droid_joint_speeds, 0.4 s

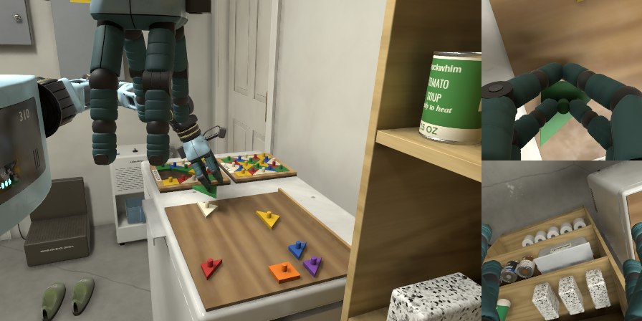R joints -17 137 46 90 136 -105 -57, 405 -266 399, 0 0 -100, 0 100 0, 112, tips 19 -66 131, 19 66 131, -19 66 131, -19 -66 131. L joints 111 93 -115 132 -111 69 -45, 434 341 100, 43 0 -91, 3 -100 1, 0, tips 19 7 131, 19 -6 131, -19 -10 131, -19 14 131. Torso joints 682. Base. Camera 474 -575 473, 4 95 -32, 100 -3 2

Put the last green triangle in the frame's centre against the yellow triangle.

[0.00, 0.00, 0.00, -0.01, 0.00, 0.00, 0.00, 0.00, 0.000, 0.000, 0.000, 0.000, 0.000, 0.000, 0.000, 0.000, 0.000, 0.000, 0.000, 0.000, 0.23, 0.54, -0.05, -0.22, -0.23, 0.40, 0.37, 1.00, 0.000, 0.000, 0.000, 0.000, 0.000, 0.000, 0.000, 0.000, 0.000, 0.000, 0.000, 0.000, -0.001, 0.000, 0.000, 0.000]
